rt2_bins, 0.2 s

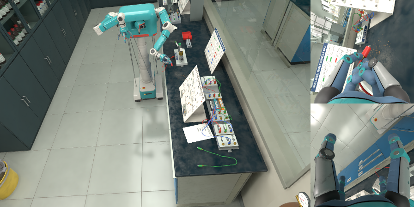R 402 -120 1176, 0 0 -100, 0 100 0, 126, tips 0 -73 123, 72 0 123, 0 72 123, -72 0 123. L 645 316 993, 58 76 -27, 69 -64 -33, 0, tips 0 -17 96, 7 0 124, 0 16 68, -8 0 124. Base. Camera 2288 196 2226, -67 -4 -74, 4 100 -8

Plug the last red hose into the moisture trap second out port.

0 128 128 128 128 128 128 0 128 128 128 128 128 128 128 128 128 128 128 128 128 128 128 128 128 128 255 128 128 128 128 128 128 128 128 128 128 128 128 172 128 128
